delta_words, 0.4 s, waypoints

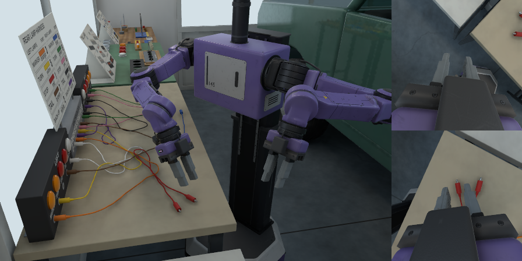R -23 555 767, 38 86 -33, -66 1 -75, 30. L 200 508 697, -30 91 -29, -70 0 71, 30. Base. Camera 626, 0 46 89, 100 0 0

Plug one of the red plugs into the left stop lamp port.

R right 4 down 53 near 2 ccw 1 B500500500
